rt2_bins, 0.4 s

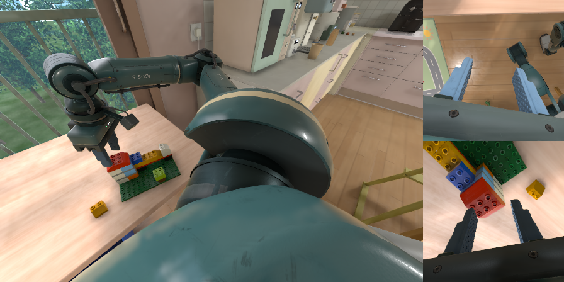R 399 -223 140, 15 7 -99, -43 90 0, 46. L 392 186 221, 0 0 -100, -66 -75 -1, 54. Base. Head -71 45. Camera 56 -77 440, 23 -67 -71, -95 -32 0

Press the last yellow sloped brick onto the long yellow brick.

0 135 174 117 121 145 32 148 128 128 128 128 128 128 129 128 128 128 128 128
